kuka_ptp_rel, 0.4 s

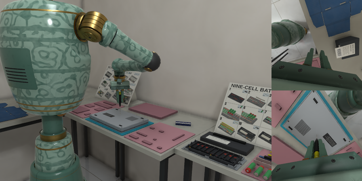R joints 55 39 -82 107 88 -100 57, 380 -167 136, 1 0 -100, -66 75 -1, 14. L joints 42 90 -71 131 90 -79 18, 264 386 199, 1 0 -100, 76 64 1, 22. Torso joints 467. Base. Camera -785 -831 506, 88 42 -22, 43 -90 1

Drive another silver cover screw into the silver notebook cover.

R: PTP_REL {A1 1.49, A2 -14.18, A3 -4.19, A4 -2.79, A5 0.26, A6 -5.00, A7 13.65}
R: GRIP(0.4)
